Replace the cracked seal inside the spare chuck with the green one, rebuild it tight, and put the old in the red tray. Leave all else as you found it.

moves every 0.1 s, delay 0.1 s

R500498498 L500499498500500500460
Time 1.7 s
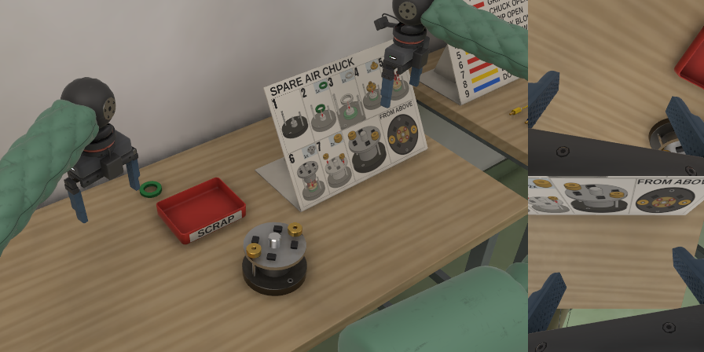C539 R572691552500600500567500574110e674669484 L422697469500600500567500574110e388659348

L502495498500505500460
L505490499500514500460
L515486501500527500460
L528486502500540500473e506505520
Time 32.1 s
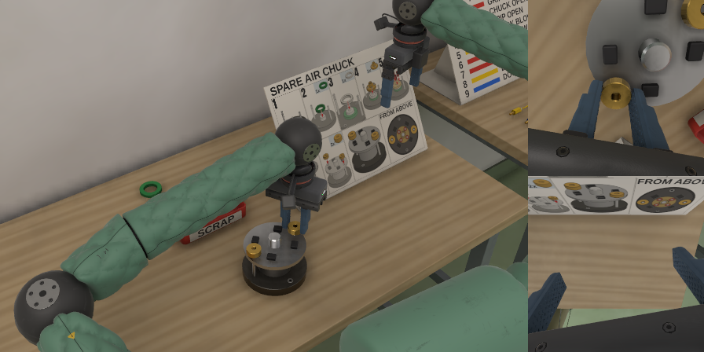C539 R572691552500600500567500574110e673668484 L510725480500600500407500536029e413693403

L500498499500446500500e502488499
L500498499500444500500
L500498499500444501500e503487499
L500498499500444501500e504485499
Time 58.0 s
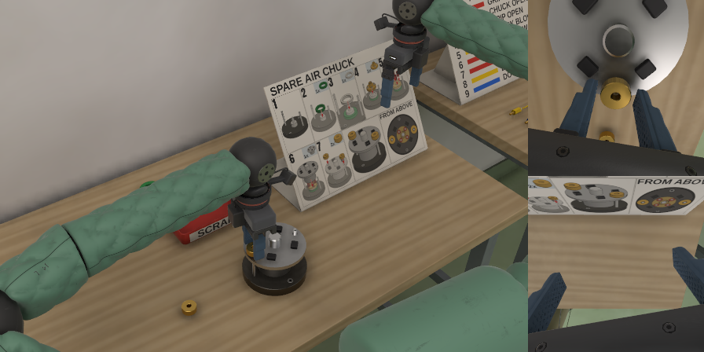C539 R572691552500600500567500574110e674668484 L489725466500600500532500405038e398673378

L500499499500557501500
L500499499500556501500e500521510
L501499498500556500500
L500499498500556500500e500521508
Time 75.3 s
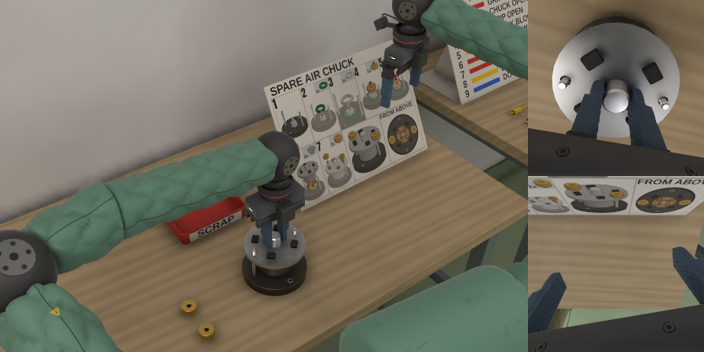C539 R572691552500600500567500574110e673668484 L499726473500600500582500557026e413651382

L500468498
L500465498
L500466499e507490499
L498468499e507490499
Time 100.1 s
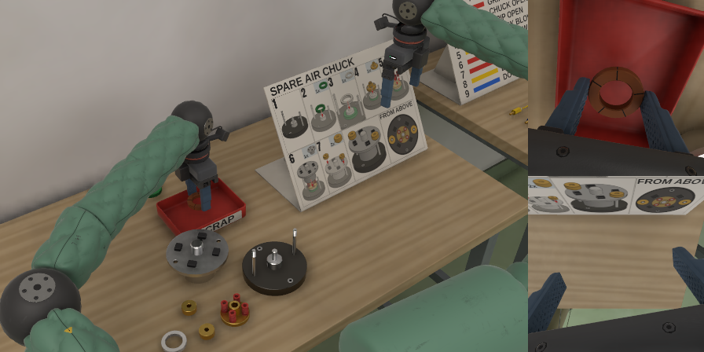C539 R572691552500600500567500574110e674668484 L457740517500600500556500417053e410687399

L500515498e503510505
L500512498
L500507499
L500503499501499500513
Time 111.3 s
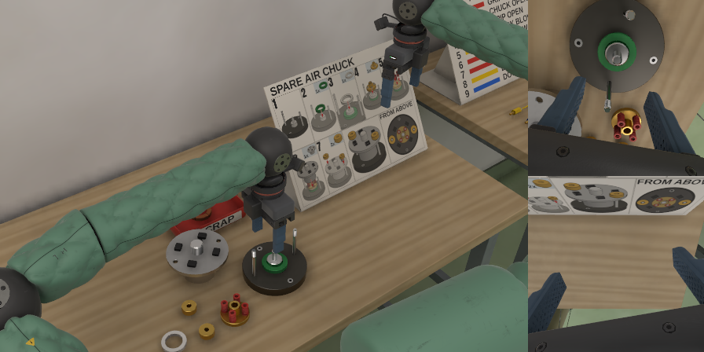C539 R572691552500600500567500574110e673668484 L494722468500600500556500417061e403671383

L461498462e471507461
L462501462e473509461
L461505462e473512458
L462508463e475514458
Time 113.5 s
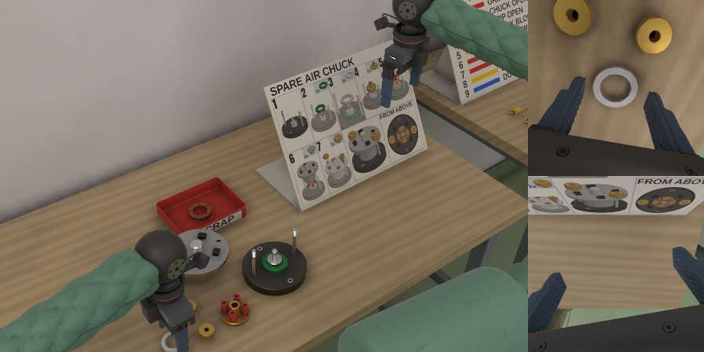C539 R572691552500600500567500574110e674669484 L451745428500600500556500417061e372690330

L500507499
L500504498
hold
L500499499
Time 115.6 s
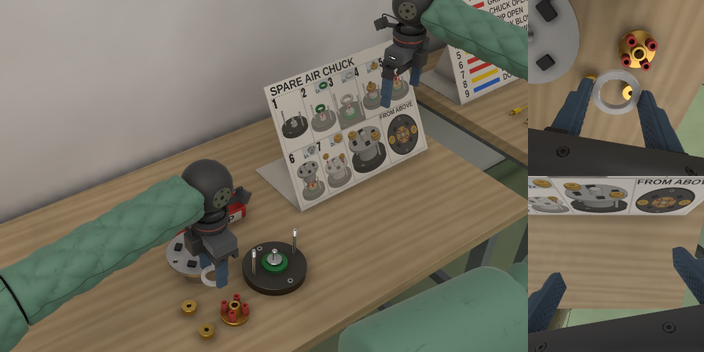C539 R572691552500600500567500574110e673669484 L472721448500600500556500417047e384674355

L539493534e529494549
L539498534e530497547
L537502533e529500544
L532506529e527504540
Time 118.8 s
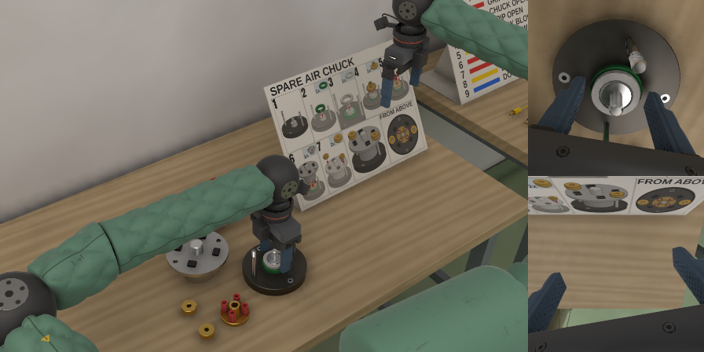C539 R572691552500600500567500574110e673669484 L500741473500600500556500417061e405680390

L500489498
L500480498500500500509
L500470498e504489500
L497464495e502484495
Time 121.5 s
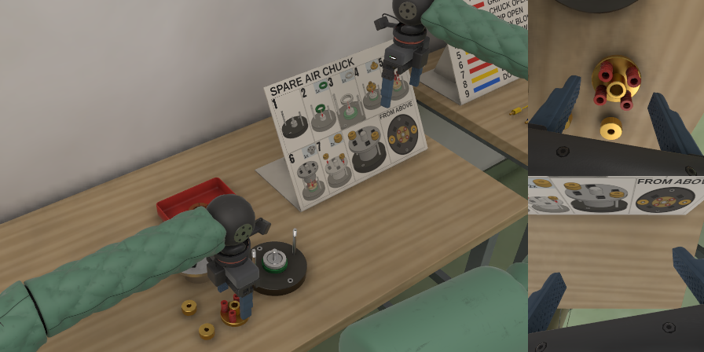C539 R572691552500600500567500574110e674669484 L479741444500600500557500418070e385682361

L500514499e500509505
L500509499
L500504499
hold
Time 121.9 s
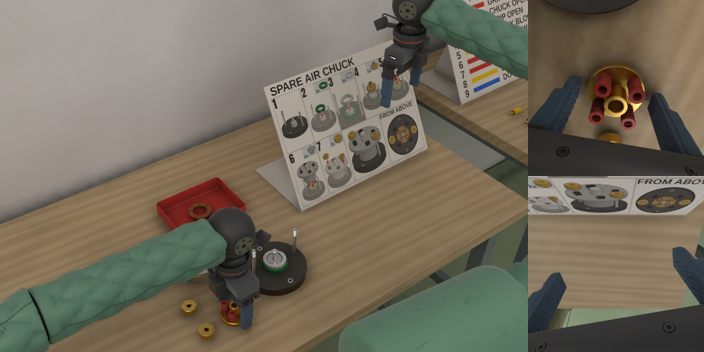C539 R572691552500600500567500574110e674669484 L480748444500600500557500418070e384685362

L500500499
L500499499500500500480
hold
hold
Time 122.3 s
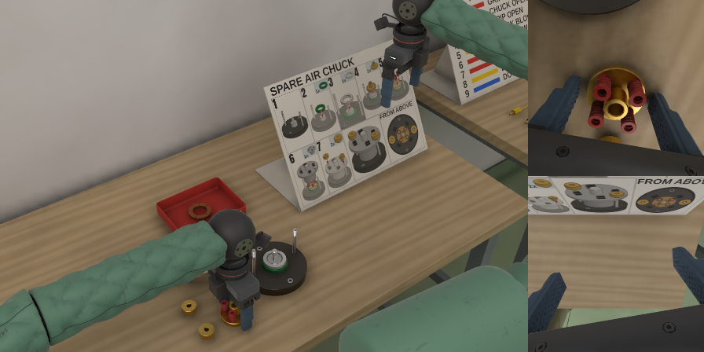C539 R572691552500600500567500574110e674669484 L480748444500600500557500418070e384685362

hold
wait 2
L500493499
L501485499
L502471501
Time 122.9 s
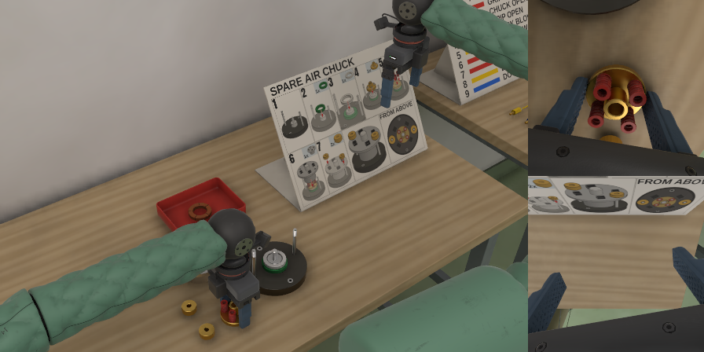C539 R572691552500600500567500574110e674669484 L479748444500600500557500418058e384685362

L504460504
L508454509e511478509
L512454515e516476515
L517458523e521478524
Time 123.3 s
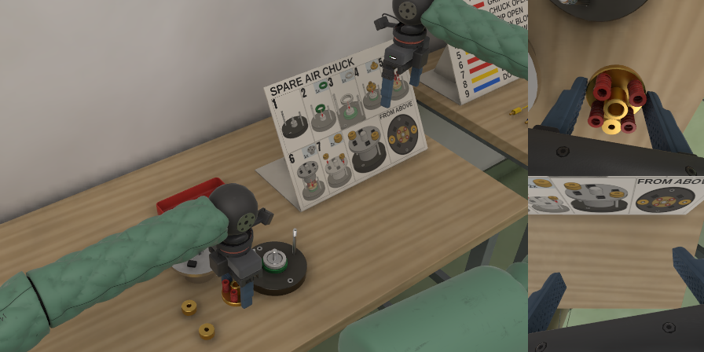C539 R572691552500600500567500574110e674669484 L481733447500600500557500418058e387677363

L521467529e524485532
L526479535e527491538
L526493537501501500500e528498540
L524507534e526505538
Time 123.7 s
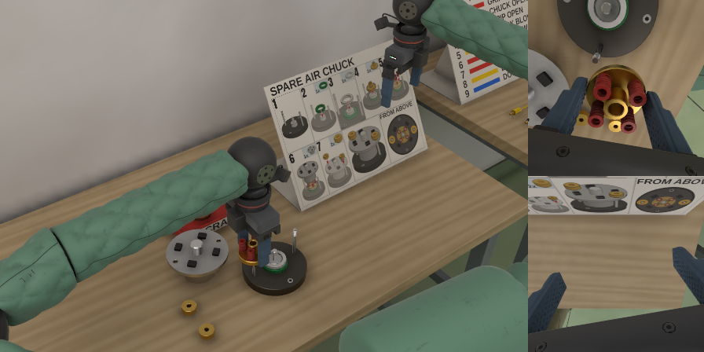C539 R572691552500600500567500574110e673669484 L490719459500600499557499418058e397669375

L519518527
L513523517
L507521508
L503516502
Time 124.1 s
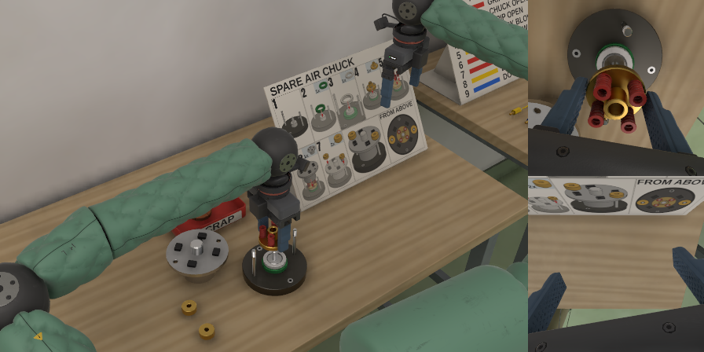C539 R572691552500600500567500574110e673668484 L499726472500600500556500417058e405672387

L501509499
L500503499
hold
hold
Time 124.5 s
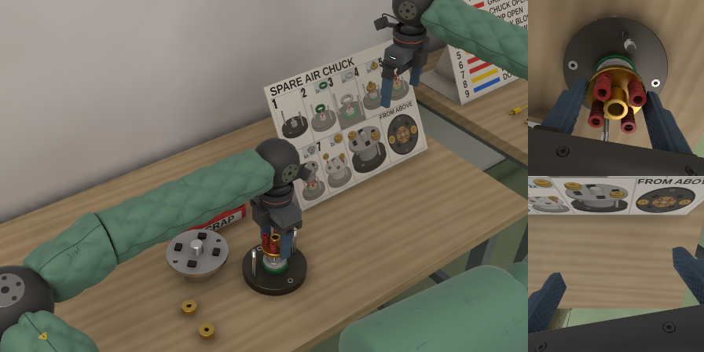C539 R572691552500600500567500574110e674668484 L500731473500600500556500417058e405675389

hold
hold
L500499498
L500501498
L500502499
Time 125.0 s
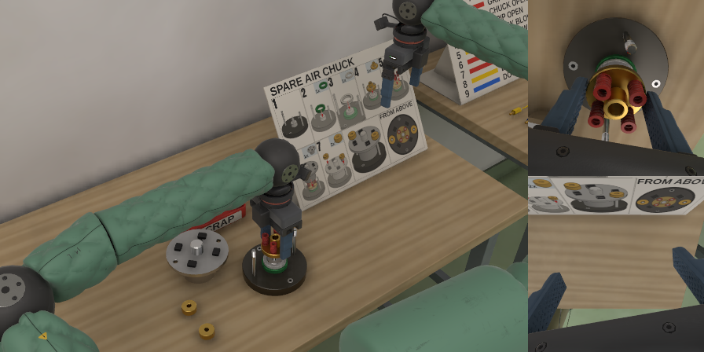C539 R572691552500600500567500574110e674668484 L500732473500600500556500417058e405675389

L500503499
L500503498
L500503498
L500504499e502503504
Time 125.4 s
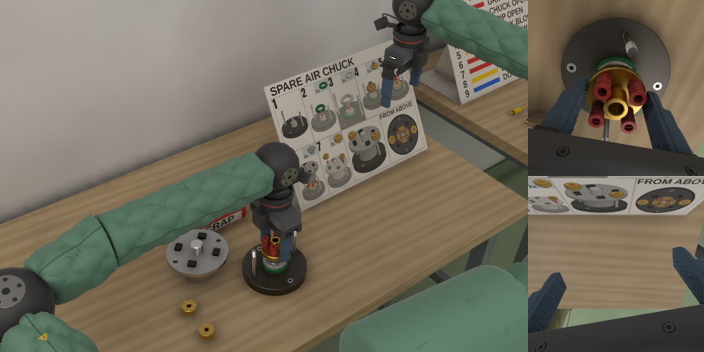C539 R572691552500600500567500574110e673668484 L500733473500600500556500417058e405676389

L500504499
L500503499
L500503499
L500502499
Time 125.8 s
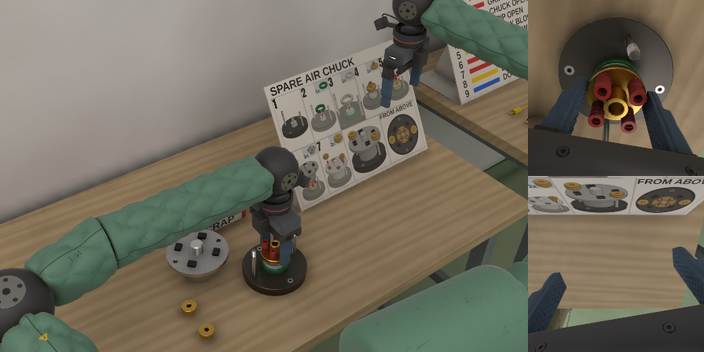C539 R572691552500600500567500574110e674668484 L500737473500600500556500417058e405677389

L501502499
L501502499
L500502499
L500501499
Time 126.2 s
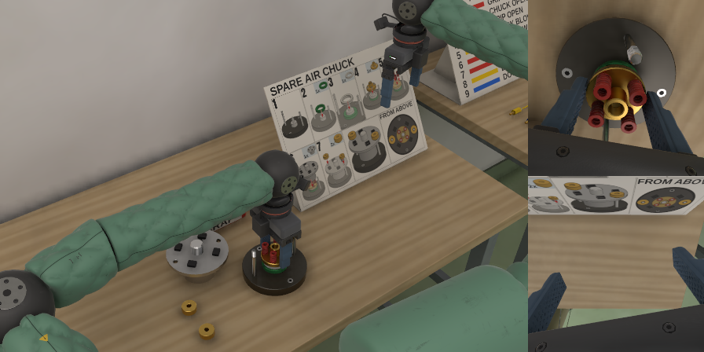C539 R572691552500600500567500574110e674668484 L500738473500600500556500417058e405678390

hold
hold
L500498499
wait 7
L500499499500500500512
hold
hold
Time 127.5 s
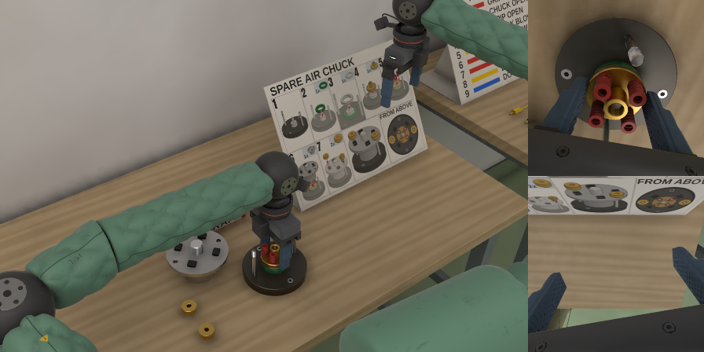C539 R572691552500600500567500574110e674668484 L500739473500600500556500417058e405679390

hold
L500497498
L500492498
L501485498500499500500
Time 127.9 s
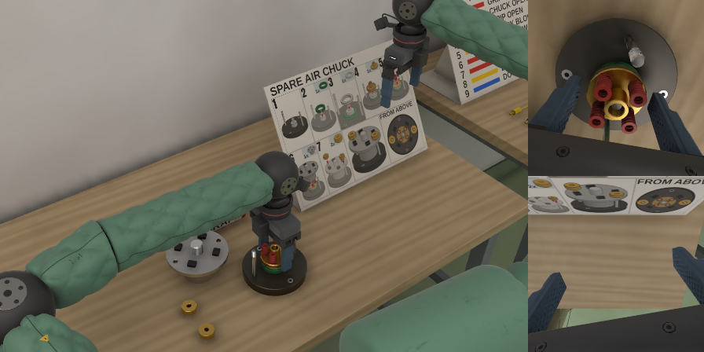C539 R572691552500600500567500574110e674668484 L500739473500600500556500417070e405679390

L501475499500497500500
L499468499501493500470
L493468499501483500500e503481494
L483472498500472500500e500479489
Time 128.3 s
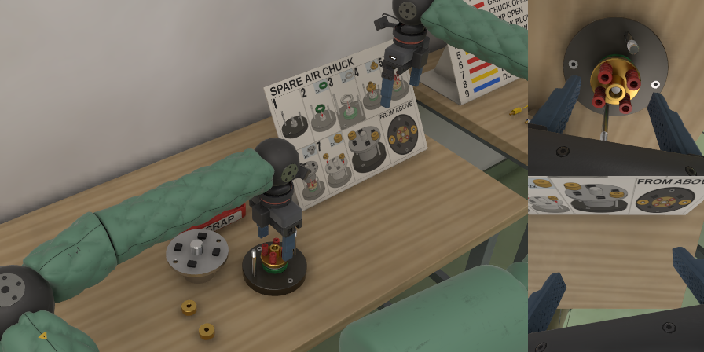C539 R572691552500600500567500574110e674668484 L500730473500600500561500421070e405674388

L470479498500462500500e494482483
L458485499500455500500e490485478
L451491499500453500500e488487475
L450495499500453500500e489489476
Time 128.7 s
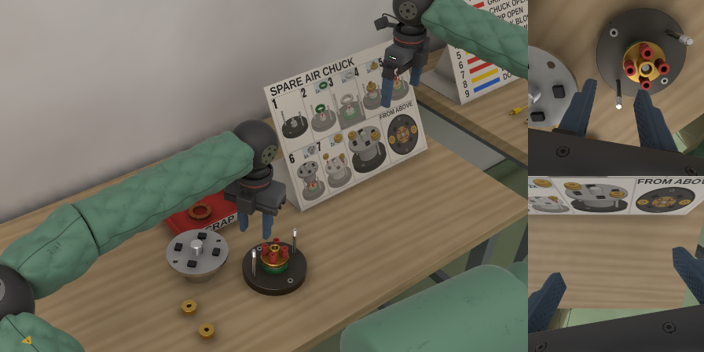C539 R572691552500600500567500574110e673668484 L487720473500600500593500464040e402664379

L455500498500456500500e491493481
L460503498500460500500e492497485
L468506499500468500500e495499491
L476507499500475500500
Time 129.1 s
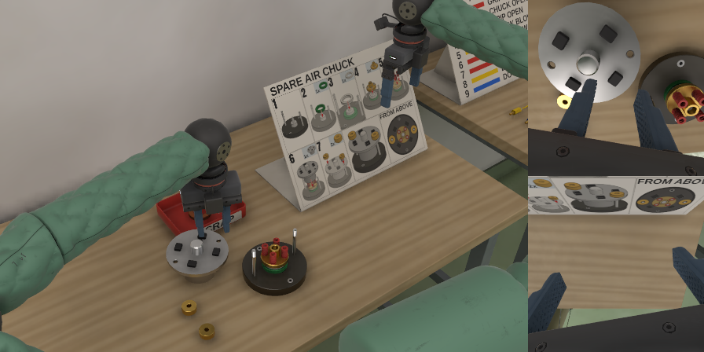C539 R572691552500600500567500574110e674669484 L467721473500600500595500530040e397660368

L487507498500483501500
L494505498500490501500
L499502499500496500500
L500500499
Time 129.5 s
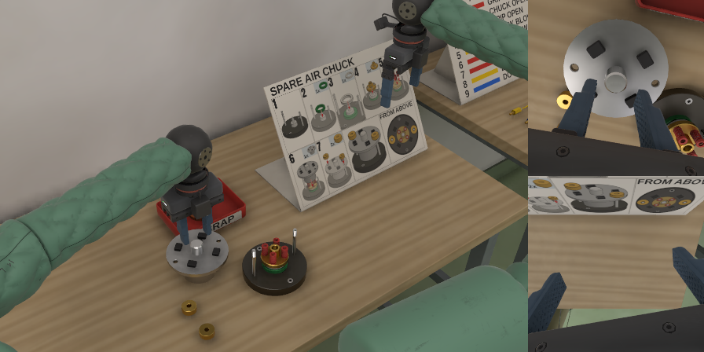C539 R572691552500600500567500574110e674669484 L460724473500600500583500555040e395659365

hold
L500499498
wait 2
L500499499
L500505499
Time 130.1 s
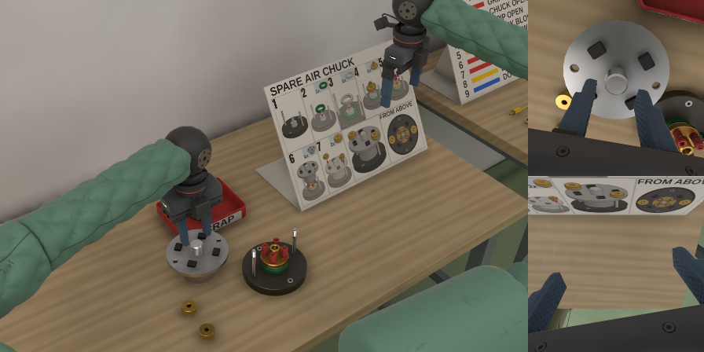C539 R572691552500600500567500574110e674669484 L460724473500600500583500556040e395660365

L500511499
L500515499
L500515499
L500512498e501505506
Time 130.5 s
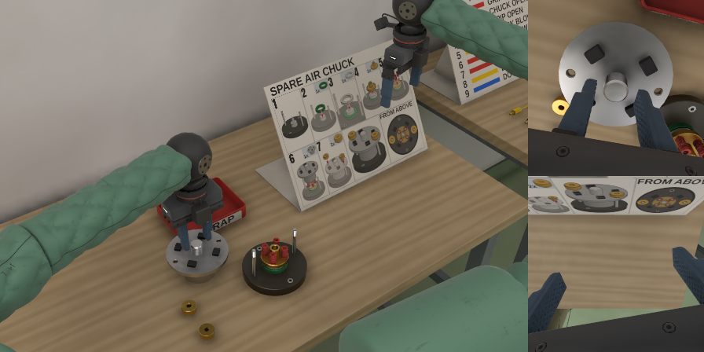C539 R572691552500600500567500574110e674669484 L460729473500600500583500556040e394662365

L500507498e502504506
hold
hold
L500499499501500500475
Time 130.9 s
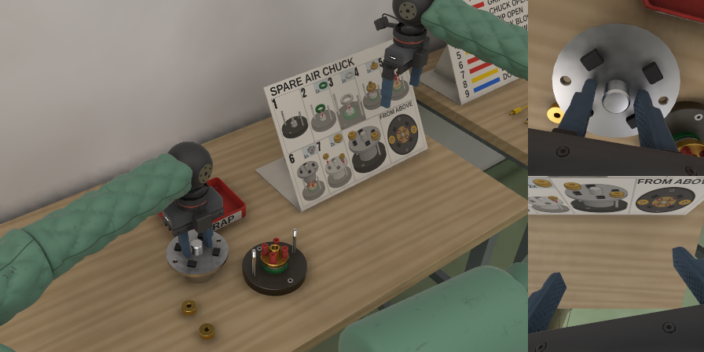C539 R572691552500600500567500574110e674669484 L460733473500600500583500556040e394663366

hold
hold
hold
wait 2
L500491498
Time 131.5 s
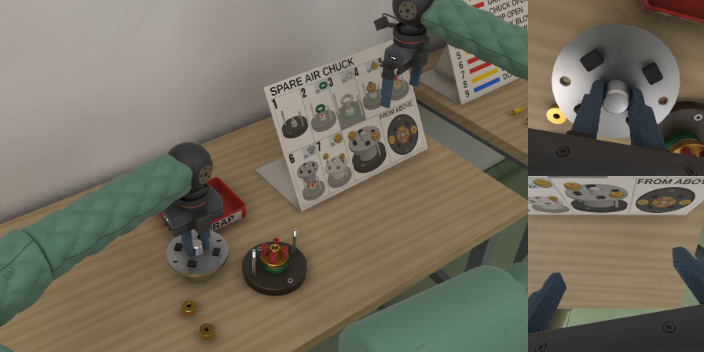C539 R572691552500600500567500574110e674669484 L460733473500600500583500556026e394663366

L501482498
L506468499
L512456499e512482506
L522450499e517477509
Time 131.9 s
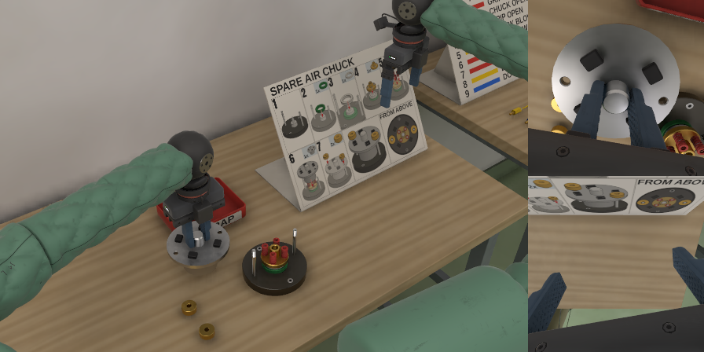C539 R572691552500600500567500574110e674669484 L461725473500600500583500556026e395661365

L532453498e521478514
L540463498e523482518
L545470499e525483522
L550480499500500500500e526487525
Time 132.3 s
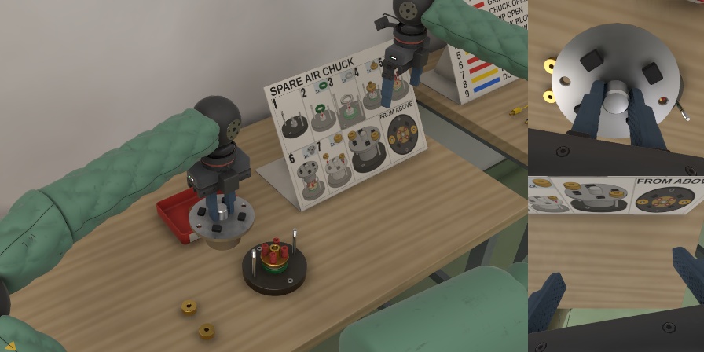C539 R572691552500600500567500574110e674669484 L476707473500600500583500556026e403650368

L549489499e526491526
L543499498e522496525
L535507498e517500522
L520515498e510506517
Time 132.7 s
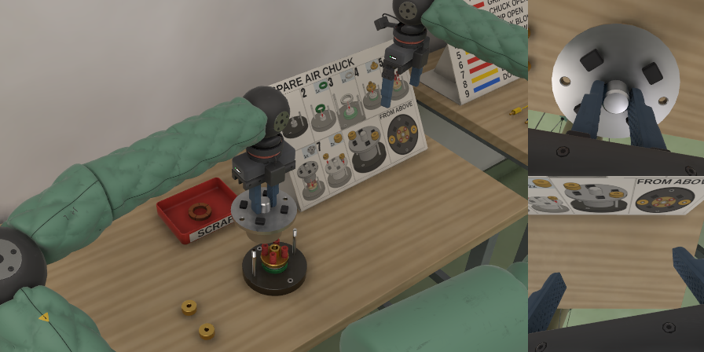C539 R572691552500600500567500574110e673668484 L496705473499600500583500556026e413644376

L507519498e503511513
L500515498e500511510
L499508498e501508508
L500502498e502506507
